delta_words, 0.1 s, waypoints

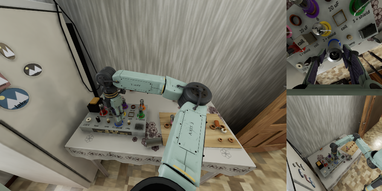R -155 433 372, 0 100 0, 80 0 -61, 50. Base. Head 20 38. Camera 566, 0 62 79, 100 0 0

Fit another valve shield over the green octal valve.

R up 18 tipaway 0 B500500500 E504500
